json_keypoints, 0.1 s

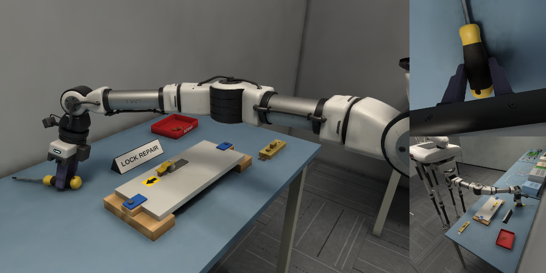R 893 362 21, 12 29 -95, 62 -77 -15, 33. Base. Camera 163 506 459, 68 -59 -43, -65 -76 1
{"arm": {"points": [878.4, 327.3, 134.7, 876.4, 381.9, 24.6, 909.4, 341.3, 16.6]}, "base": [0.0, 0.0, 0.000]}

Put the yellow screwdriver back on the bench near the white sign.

{"arm": {"points": [879.4, 327.2, 133.9, 872.4, 386.9, 24.8, 913.7, 336.4, 14.6]}, "base": [0.0, 0.1, 0.000]}
